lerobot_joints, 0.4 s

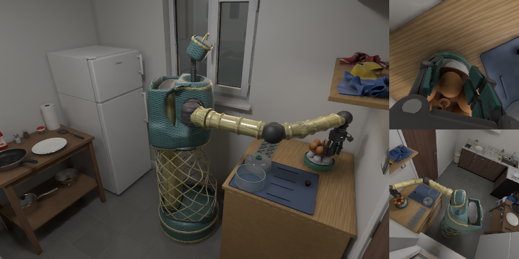R joints 92 27 90 60 91 94 96, 968 -205 148, -2 -2 -100, -89 -45 3, 54. Torso joints 660. Base. Camera 320 -1563 956, -15 87 -47, 99 17 0
{"j1.pos": 91.9, "j2.pos": 27.1, "j3.pos": 90.1, "j4.pos": 59.6, "j5.pos": 90.7, "j6.pos": 93.5, "j7.pos": 95.9, "grip.pos": 48, "t1.pos": 660.3, "forward.pos": 0.0, "left.pos": 0.0, "turn_left.pos": 0.0}

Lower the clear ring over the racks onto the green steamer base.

{"j1.pos": 92.4, "j2.pos": 27.1, "j3.pos": 90.2, "j4.pos": 59.6, "j5.pos": 90.9, "j6.pos": 93.9, "j7.pos": 95.9, "grip.pos": 48, "t1.pos": 660.4, "forward.pos": 0.0, "left.pos": 0.0, "turn_left.pos": 0.0}
